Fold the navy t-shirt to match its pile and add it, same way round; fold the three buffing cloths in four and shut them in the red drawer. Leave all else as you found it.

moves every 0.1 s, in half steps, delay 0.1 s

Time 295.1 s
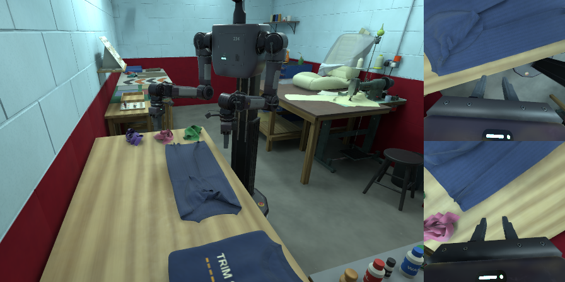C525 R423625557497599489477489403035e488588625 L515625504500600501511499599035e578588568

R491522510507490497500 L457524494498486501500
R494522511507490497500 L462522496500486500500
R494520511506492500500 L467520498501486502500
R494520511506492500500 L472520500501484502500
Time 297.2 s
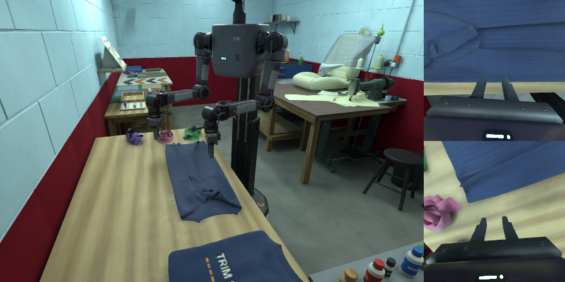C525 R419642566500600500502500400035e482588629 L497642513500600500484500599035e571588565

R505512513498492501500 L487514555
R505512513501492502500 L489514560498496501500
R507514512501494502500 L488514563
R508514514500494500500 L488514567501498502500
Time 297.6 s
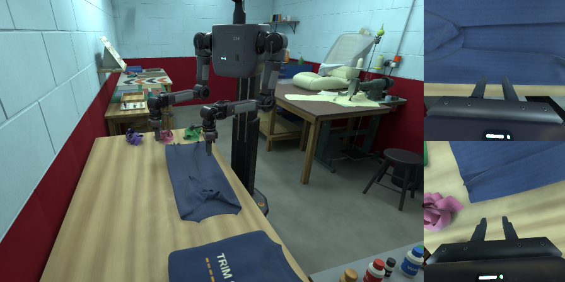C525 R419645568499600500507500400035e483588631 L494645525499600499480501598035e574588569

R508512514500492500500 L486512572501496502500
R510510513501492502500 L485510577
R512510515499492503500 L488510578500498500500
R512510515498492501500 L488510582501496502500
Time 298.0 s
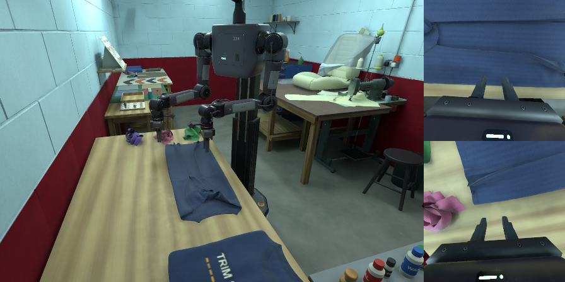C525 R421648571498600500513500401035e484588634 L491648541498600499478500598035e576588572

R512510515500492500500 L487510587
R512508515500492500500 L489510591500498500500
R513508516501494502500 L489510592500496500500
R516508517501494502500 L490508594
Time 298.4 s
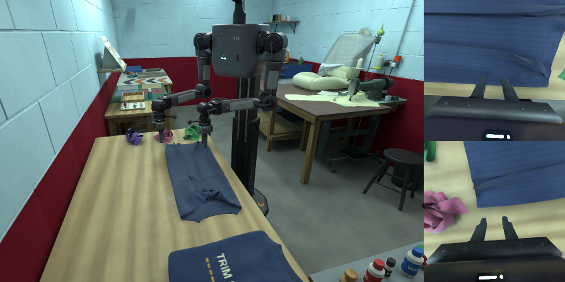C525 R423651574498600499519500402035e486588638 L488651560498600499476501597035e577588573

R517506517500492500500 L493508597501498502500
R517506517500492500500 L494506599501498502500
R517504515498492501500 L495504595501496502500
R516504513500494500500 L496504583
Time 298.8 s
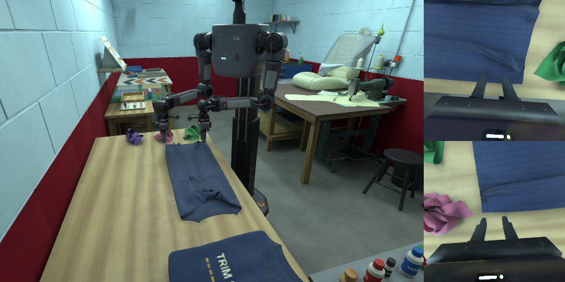C525 R426652578497600499525500403035e488588642 L485653582497600499474500596035e575588575

R514502509501496502500 L499502567
R509502507 L501500545
R507500506500498500500 L501500525500498500500
L503500512
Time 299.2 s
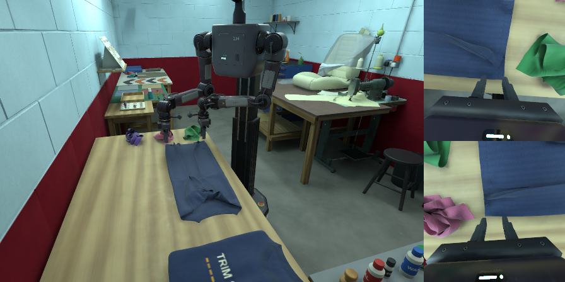C525 R428653580497600499527500404035e489588645 L485653595497600499473501596035e573588578

hold
hold
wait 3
R504498500
hold
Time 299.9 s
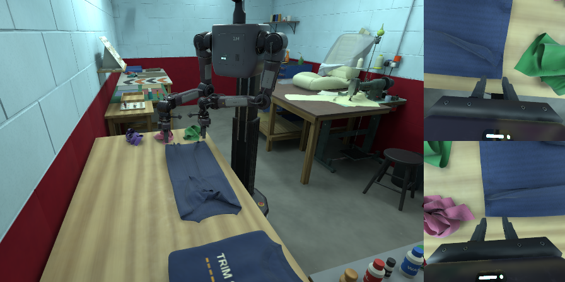C525 R429653580497600499528500404035e490588645 L485653596497600499472500596035e572588578

hold
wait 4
R504510500 L502510499
R504522500499500498500 L502522499502500499500e500500506
R506532500501500497500 L503532501503500497500
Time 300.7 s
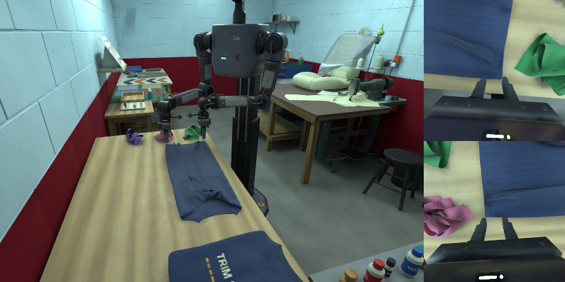C525 R429654580497600499528500404035e490588645 L485654595497600499472500596035e572588578

R507536495501500497500 L504536499
R506532498 L504532499501502497500
R506524498499500498500 L502526499
R506514500 L503514501
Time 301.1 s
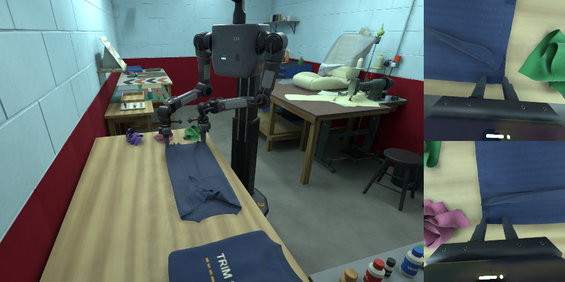C525 R430662580499600500528500404035e486588646 L485662595499600500473500596035e571588581

hold
hold
hold
hold
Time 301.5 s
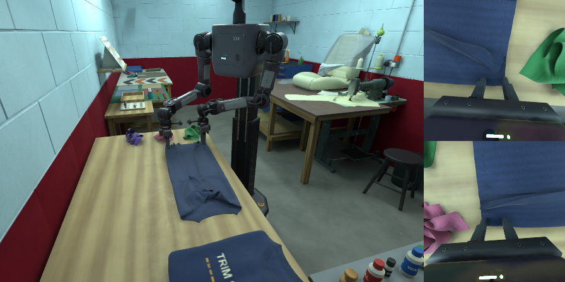C525 R431664580500600500528500404035e486588646 L485664595499600500473500596035e571587582

R501502502 L502502499
R501504502 L502504499
R502504499 L503506501
R502504499 L503506501
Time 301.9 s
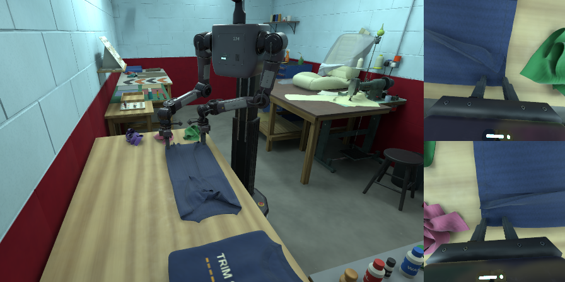C525 R430664580500600500528500404035e486588646 L485664595499600500473500596035e571587582

L503508501
R503504501
hold
R503506501
L504504500
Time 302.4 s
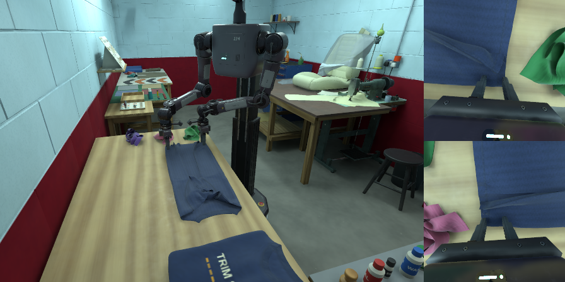C525 R430665580500600500528500404035e485588646 L485665595499600500473500596035e570587582

hold
L503506501
R503504501500500500490 L503506501500500500490
hold
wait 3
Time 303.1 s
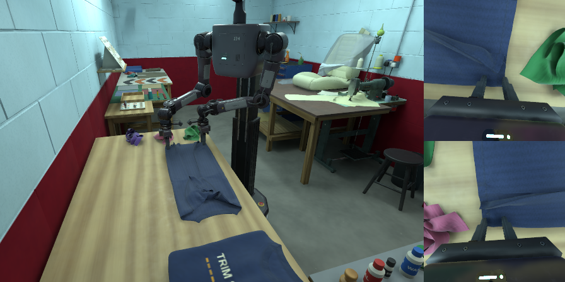C525 R430665580499600500528500404025e485588646 L485665595499600500473500596028e570587582

L504504499
R504504499500500500490 L504506499499500498490
hold
L503504501500500500497
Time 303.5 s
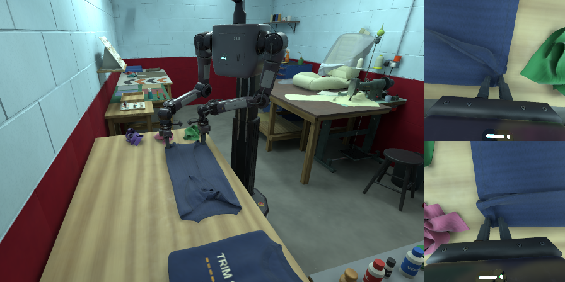C525 R430665580499600500528500404015e485588646 L485665595500600500473500596016e570587582

hold
R504504500499500498492 L504506499500500500493
R504506500499500498492 L504506499500500500493
R504504500500500500500
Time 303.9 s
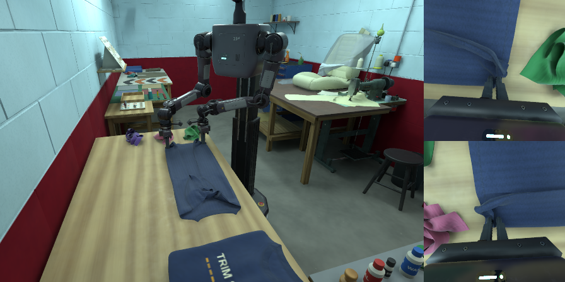C525 R430665580500600500528500404006e485588646 L485665595500600500473500596005e570587582

hold
R503506501
hold
hold
R504504500
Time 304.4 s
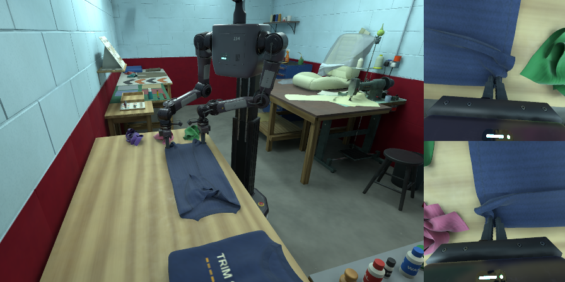C525 R430665580500600500528500404006e485588646 L485665595500600500473500596005e570587582

hold
hold
R504506500 L504506500
hold
hold
hold
hold
hold
R504504500
hold
R504506500
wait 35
R504506500500500500509 L504508500500500500510
L504506500
hold
hold
hold
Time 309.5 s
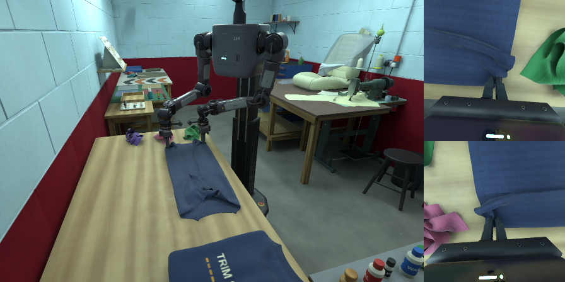C525 R430665580499600500528500404006e485588646 L485665595499600500473500596011e570587582

hold
R504504500499500498493 L502506499500500500493
R504504500499500498493 L502506499500500500493
R503506501500500500493 L504506500500500500493
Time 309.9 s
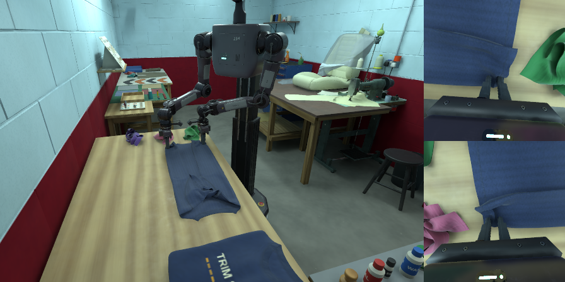C525 R430665579500600500528500404015e485588646 L485665595499600500473499596014e570587582

L504506500500500500494
R504504500
R504504500500500500495
L504504499
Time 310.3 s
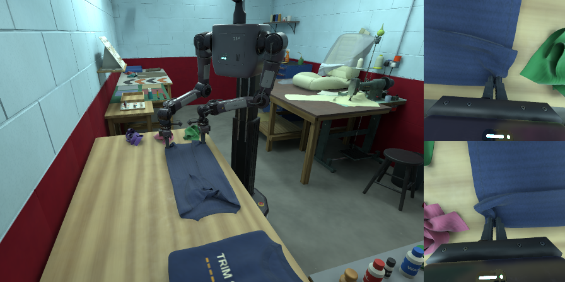C525 R430665580500600500527500404006e485588646 L485665595499600501473499596004e571587582

hold
L504506500
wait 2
R504502500
hold
R504504500
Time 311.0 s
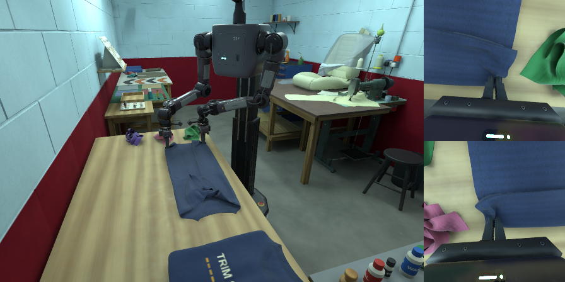C525 R430665580499600500527500404003e485588646 L485665595499600501473499596004e571587582

hold
hold
hold
hold
R504504500
hold
L504504500
hold
hold
L504506499
hold
hold
R504506500
hold
R504504500 L504504500
hold
hold
L504506500
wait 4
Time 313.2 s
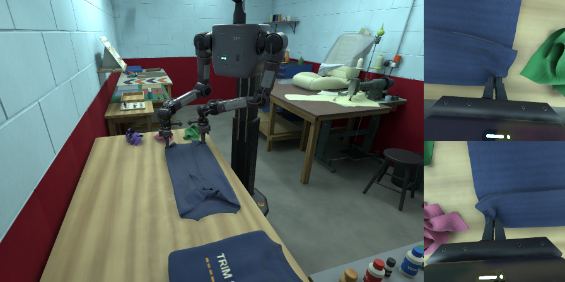C525 R430665580499600500527500404003e485588646 L485665595499600501473499596004e571587582

L504504499
hold
hold
hold
L504506500
hold
hold
L504504500
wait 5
L504506499
hold
R504504500
L504504500
hold
hold
R506498498 L504500499
R507492495498500501500 L506494493497500499500
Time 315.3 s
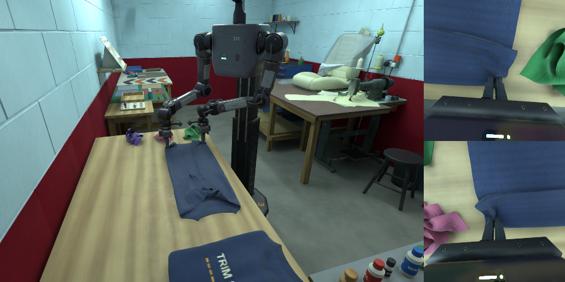C525 R430665580499600500527500404003e485588646 L485665595499600501473499596004e571587582

R506482489496500501500 L506482489
R507472484497498503500 L507472486498500501500
R507468484497498503500 L507470484496500501500
R507468484497500503500 L507470484496500501500
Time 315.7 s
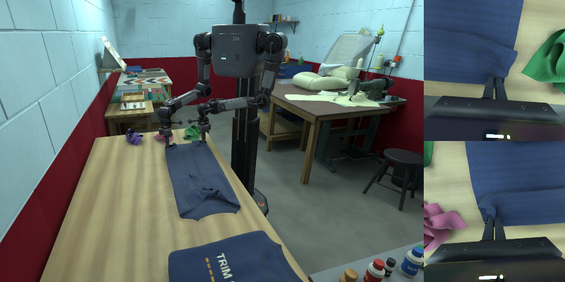C525 R431661577498600498528499404003e486588646 L486661593500600499473501596004e572588580

R505468485495500504500 L507470486496500501500
R505470485495500504500 L506470487496498501500
R504476488 L506476489
R505484491499500503500 L504484494498500501500
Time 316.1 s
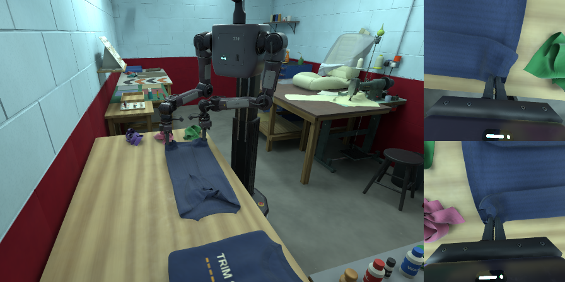C525 R431654574496600495528497404003e488588646 L487655590498600496472503596004e574588575

R503492497
L504498499
hold
R502498499
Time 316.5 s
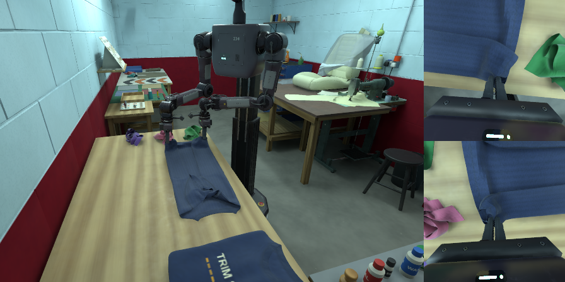C525 R432653573495600495528497404003e488588646 L487653589498600496472504596004e574588573

hold
hold
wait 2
R504494499498500501500 L502494499
R502488495 L502488495498500501500
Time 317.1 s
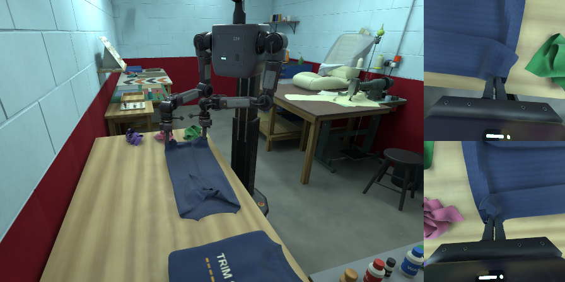C525 R432652573495600495528496404003e488588645 L487653589498600496472504596004e575588573

R504478488497500503500 L506478489
R503466481495500504500 L509468484496500501500
R506456476493500505500 L510458477494500502500
R505450470491500506500 L512452471493500503500
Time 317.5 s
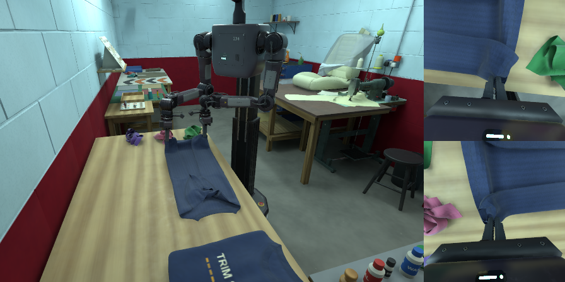C525 R432647570492599492528494404003e489588645 L488647586497600493472506596004e575588570

R506448467492500507500 L512448470493500503500
R508446465492500507500 L513448469493500503500
R508446465490500506500 L513448467493500503500
R509448464489500504500 L514448464491500504500e513492458
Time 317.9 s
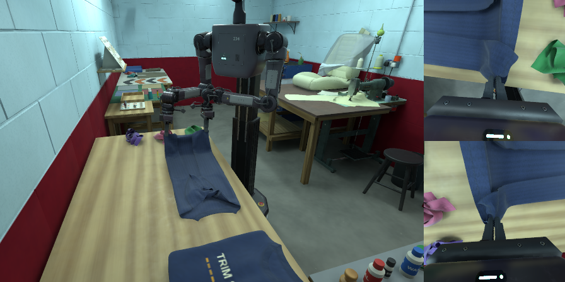C525 R433635562487598486528490405003e490588643 L490636579495599488472510595004e577587559

R510448461490498502500 L513448463490500506500e516490459
R510448460490498502500 L513450463488500507500e512486454
R510450460490500502500 L515450462488500507500
R512450459488500503500 L514450460488500507500
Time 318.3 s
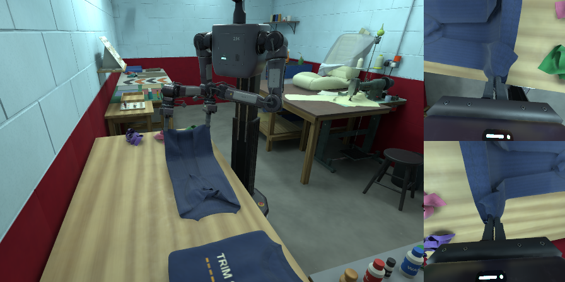C525 R435624553486596478529483406003e491588638 L493624570490597479471517594004e579585549

R510452460488500503500 L514454460490500506500
R510454461490498502500 L513456463490500506500
R510460466493498503500 L513462467489500504500
R509468473493500503500 L510470472491500504500
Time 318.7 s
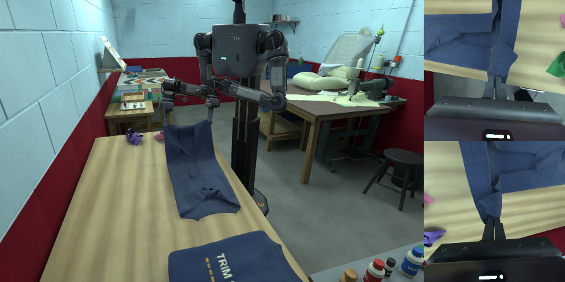C525 R437614544484594471530476408003e491588632 L495614562485595472470523593004e582581539

R504480483 L508478482
R504488490 L505486491496500501500
R502492495498500501500 L504494499
hold
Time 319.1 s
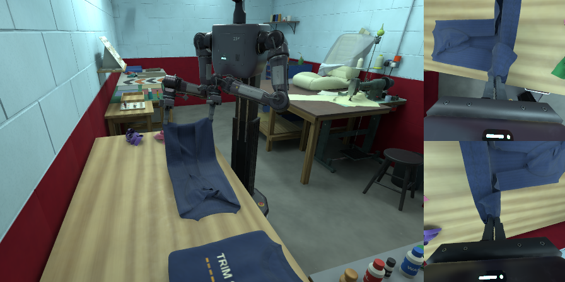C525 R438610540483593468530474408003e490588629 L497610558483593468470526592004e583578535

hold
hold
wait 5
B503503500
B509511500
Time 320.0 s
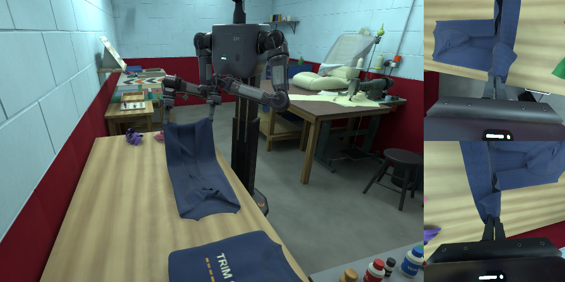C525 R437610540483593468530474408003e490588629 L497610558483593468470526592004e583578535

R502500499 B518521500
B526531500
B532538500
B537544500
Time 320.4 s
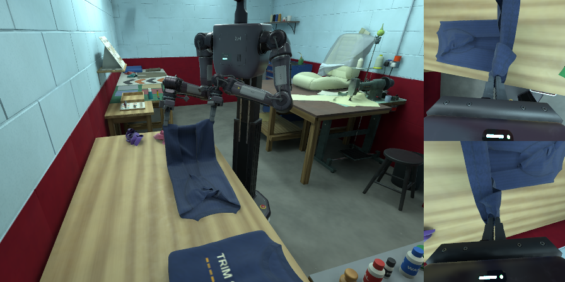C525 R440610531483593467530473408003e492588619 L499610548483593467470527592004e586578524

B539547500
B540547500
B538545500
B535542500
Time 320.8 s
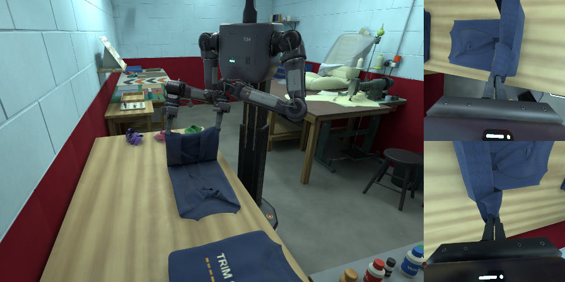C525 R447610504483593468530474408003e500588593 L507610521483593468470526592004e593578499

B531537500
B525529500
B517520500
L497498508 B509511500
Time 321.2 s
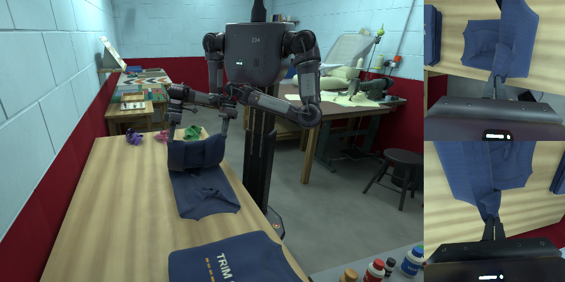C525 R453610483483593468530474408003e506588573 L513610500483593468470526592004e598578478

hold
hold
hold
hold
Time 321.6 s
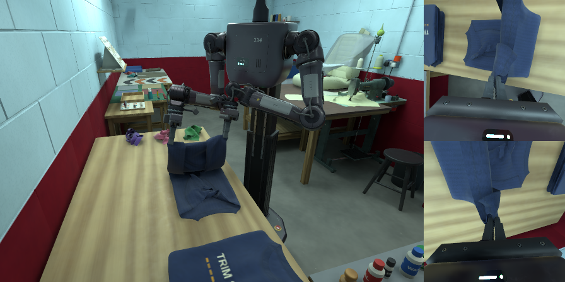C525 R454610481483593468530474408003e507588570 L513610498483593468470526592004e599578474

hold
hold
hold
hold
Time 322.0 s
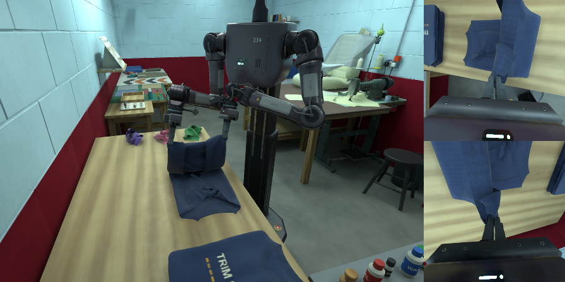C525 R454610480483593468530474408003e506588569 L513610497483593468470526592004e599578475

hold
hold
hold
hold
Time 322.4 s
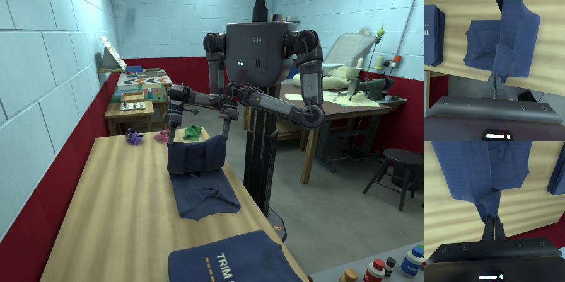C525 R454610481483593468530474408003e506588569 L513610498483593468470526592004e599578474

hold
hold
hold
Le506506509
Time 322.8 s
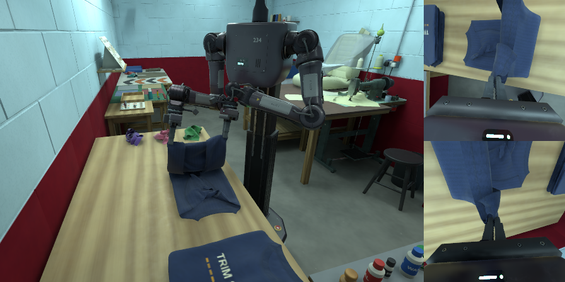C525 R454610480483593468530474408003e506588569 L513610497483593468470526592004e599578474

Le513512523
Le517516532
Le516516535
Le513516538
